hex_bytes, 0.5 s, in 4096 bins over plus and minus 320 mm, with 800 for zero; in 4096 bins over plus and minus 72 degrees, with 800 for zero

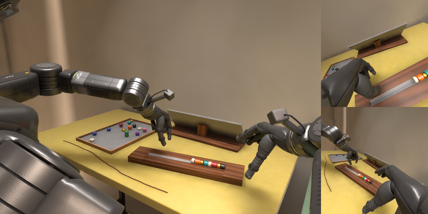R 211 273 535, -46 81 36, 12 -34 93, 96, tips 15 -12 123, 21 106 124, 4 106 125, -13 107 122, -28 104 102. L 20 337 782, 21 97 -10, -40 0 -92, 22, tips 15 -21 125, 16 -72 126, 6 -44 74, -10 -40 66, -22 -39 59. Base. Camera 407, 0 27 96, 100 0 0

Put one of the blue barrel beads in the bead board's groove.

8008008008008008000008008008008008008008008008008008008008008008004A76C375F8154F482DC5B800800800800800800800800800800800800800800800800800800
